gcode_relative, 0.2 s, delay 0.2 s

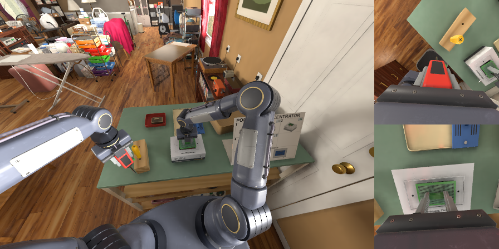R 460 -119 103, 6 -5 -100, -12 -99 5, 35. L 331 176 275, 0 0 -100, 57 -82 0, 42. Base. Camera 41 -10 737, 65 -16 -74, -24 -97 0

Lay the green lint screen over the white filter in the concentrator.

T1 G91 G1 X-0.8 Y1.4 Z-2.8 A-0.2 B-0.1 C0.0 S23.8
T2 G91 G1 X0.0 Y0.0 Z0.0 A0.0 B0.0 C0.0 S28.4
